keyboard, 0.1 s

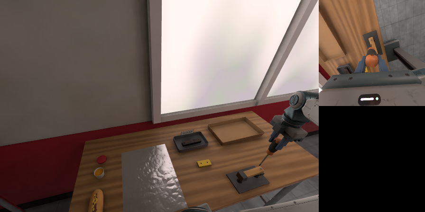R 523 488 401, -2 100 -2, 4 -2 -100, 33. Base. Camera 769, 0 57 82, 100 0 0

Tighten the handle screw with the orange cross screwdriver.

> d6 s1 q4 x33
